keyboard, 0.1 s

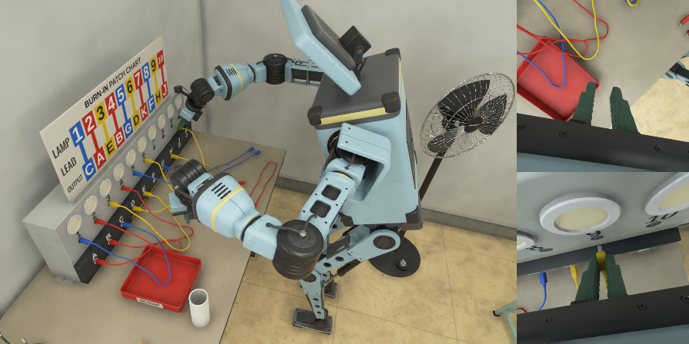R -270 871 1237, -48 87 14, 27 0 96, 11. L -144 809 695, -5 97 23, 96 -2 26, 22. Base. Camera 1016, 3 67 74, 100 -5 0

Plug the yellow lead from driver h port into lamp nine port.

R> a3 w1 x11
